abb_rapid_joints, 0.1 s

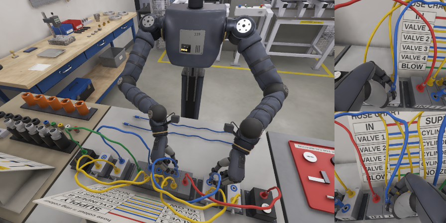R joints 50 16 -58 81 24 -57 91, 663 29 93, 16 61 -77, 94 -33 -7, 0, tips 10 35 124, 16 56 125, 7 45 63, -10 43 56, -22 42 51. L joints 41 37 -42 87 45 -51 65, 665 170 92, 14 -61 -78, -95 -31 7, 2, tips 14 -35 124, 16 -58 125, 7 -45 63, -10 -43 56, -22 -42 51. Torso joints 764. Base. Camera 940 94 674, -69 -20 -70, -24 97 -4
T_ROB_R: MoveAbsJ [50.2,15.5,-58.4,81.1,23.7,-57.0,91.3], vmax, fine, tool0;
T_ROB_R: g_MoveTo 0.5;
T_ROB_R: Set_thumb [10.5,35.0,123.8];
T_ROB_R: Set_index [16.1,56.0,125.0];
T_ROB_R: Set_middle [6.7,44.9,62.9];
T_ROB_R: Set_ring [-10.0,42.6,55.8];
T_ROB_R: Set_little [-21.9,41.5,50.8];
T_ROB_L: MoveAbsJ [40.9,36.5,-41.9,86.5,45.1,-50.6,65.0], vmax, fine, tool0;
T_ROB_L: g_MoveTo 1.6;
T_ROB_L: Set_thumb [13.7,-34.8,123.6];
T_ROB_L: Set_index [16.1,-58.0,124.9];
T_ROB_L: Set_middle [6.8,-44.9,62.6];
T_ROB_L: Set_ring [-10.3,-42.8,56.0];
T_ROB_L: Set_little [-22.1,-41.6,50.6];
Set_torso [764.5];
Set_base [0.0,0.0,0.0];

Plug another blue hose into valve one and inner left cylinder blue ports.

T_ROB_R: MoveAbsJ [50.0,15.3,-58.4,80.6,23.0,-56.4,91.5], vmax, fine, tool0;
T_ROB_R: g_MoveTo 0.0;
T_ROB_R: Set_thumb [16.5,54.0,117.8];
T_ROB_R: Set_index [19.1,39.0,118.0];
T_ROB_R: Set_ring [-10.5,42.2,56.3];
T_ROB_R: Set_little [-21.5,41.5,50.7];
T_ROB_L: MoveAbsJ [40.7,36.3,-41.9,86.1,44.6,-49.6,64.8], vmax, fine, tool0;
T_ROB_L: g_MoveTo 0.0;
T_ROB_L: Set_thumb [14.6,-44.2,120.6];
T_ROB_L: Set_index [17.1,-48.3,121.9];
T_ROB_L: Set_middle [6.8,-45.0,63.5];
T_ROB_L: Set_ring [-10.6,-42.3,55.7];
T_ROB_L: Set_little [-21.8,-41.6,50.5];
Set_base [0.1,0.0,0.0];
